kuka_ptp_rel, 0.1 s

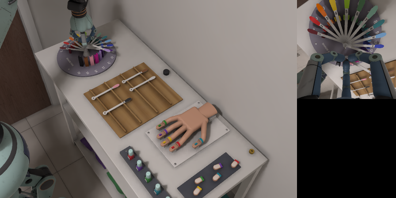R joints -30 40 87 -6 46 87, 477 283 891, 0 -1 -100, 59 -80 1, 10, tips 0 -13 133, 11 7 133, -11 6 133. Torso joints 281. Base. Camera 78 -766 1829, 37 52 -77, 82 -57 0

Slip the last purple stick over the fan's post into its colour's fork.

PTP_REL {A1 -0.27, A2 0.33, A3 -0.63, A4 0.19, A5 0.22, A6 0.30}
GRIP(0.0)
